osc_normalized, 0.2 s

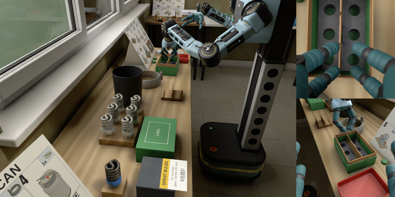R 356 -246 1019, 40 86 -30, 91 -42 0, 112, tips 19 -66 131, 19 66 131, -19 66 131, -19 -66 131. L 482 19 887, -1 -47 -88, -100 5 -1, 14, tips 19 15 131, 19 -15 131, -19 -15 131, -19 15 131. Base. Camera 402 1391 1373, 13 -85 -51, -99 -15 0

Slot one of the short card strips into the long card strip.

[0.000, 0.000, 0.000, 0.000, 0.000, 0.000, -1.00, 0.000, 0.000, 0.000, 0.000, 0.000, 0.000, 0.000, 0.000, 0.000, 0.000, 0.000, 0.000, -0.043, 0.283, 0.026, -0.179, 0.019, 0.015, 0.74, 0.000, 0.000, 0.000, 0.000, 0.000, 0.000, 0.000, 0.000, 0.000, 0.000, 0.000, 0.000, 0.000, 0.000, 0.000]
